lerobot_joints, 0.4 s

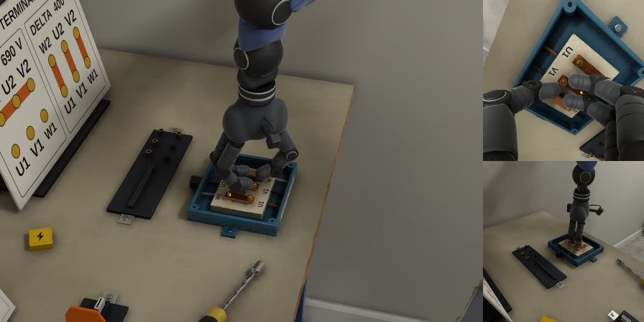R joints 113 37 -122 120 -68 5 111, 660 -193 837, 3 -3 -100, 52 85 -1, 7, tips 0 -16 159, 15 16 161, -15 10 158. Torso joints 591. Base. Camera -25 680 1718, 50 -62 -60, -77 -64 2
{"j1.pos": 113.1, "j2.pos": 37.3, "j3.pos": -121.5, "j4.pos": 120.4, "j5.pos": -67.8, "j6.pos": 5.1, "j7.pos": 110.9, "grip.pos": 4, "thumb_x.pos": 0.0, "thumb_y.pos": -16.2, "thumb_z.pos": 159.0, "index_x.pos": 15.2, "index_y.pos": 15.8, "index_z.pos": 161.2, "middle_x.pos": -15.2, "middle_y.pos": 10.4, "middle_z.pos": 158.0, "t1.pos": 591.3, "forward.pos": 0.0, "left.pos": 0.0, "turn_left.pos": 0.0}

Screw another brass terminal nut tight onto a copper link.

{"j1.pos": 115.0, "j2.pos": 37.0, "j3.pos": -124.2, "j4.pos": 120.8, "j5.pos": -63.9, "j6.pos": 5.4, "j7.pos": 66.0, "grip.pos": 5, "thumb_x.pos": 0.0, "thumb_y.pos": -15.2, "thumb_z.pos": 159.0, "index_x.pos": 15.2, "index_y.pos": 14.8, "index_z.pos": 160.8, "middle_x.pos": -15.2, "middle_y.pos": 13.8, "middle_z.pos": 159.8, "t1.pos": 590.9, "forward.pos": -0.2, "left.pos": 0.1, "turn_left.pos": 0.0}
